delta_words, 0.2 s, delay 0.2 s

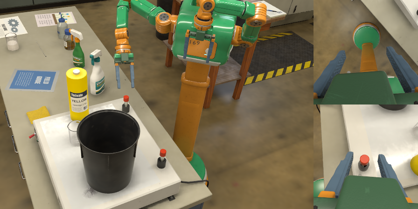R -57 903 1190, 14 70 -70, -98 0 -20, 48. L 220 718 1161, 0 100 0, -98 0 21, 80. Camera 1904, 6 64 76, 100 -9 0

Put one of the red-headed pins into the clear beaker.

R down 4 away 1 tipaway 0 L right 0 tipaway 0
